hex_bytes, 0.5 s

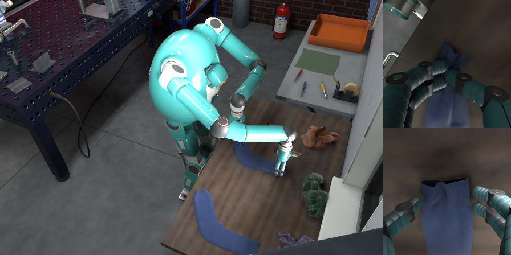R 375 1272 1001, 1 100 0, -42 0 -91, 65, tips 0 -42 145, 12 41 146, -12 41 146. L 181 1282 1248, 0 100 0, 99 0 17, 0, tips 0 6 142, 12 -7 145, -12 -6 144. Base. Camera 2078, -3 70 71, 100 4 0

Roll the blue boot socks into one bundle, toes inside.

8058008758008008007A8800800800800800800800800800800800800800800800FFF800800800800800800800800800800800800
